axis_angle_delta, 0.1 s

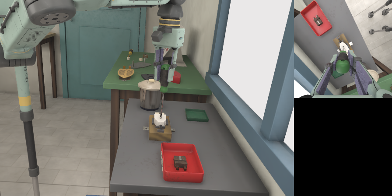R 685 144 916, 0 0 -100, -98 22 0, 28. Base. Camera 879 -623 1123, -29 89 -35, 94 33 6

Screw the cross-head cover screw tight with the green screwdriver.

position: 0.0 0.0 0.2; rotation: 0.00 0.00 1.00 1.0; gripper: 1.8
base: 0.0 0.0 0.0
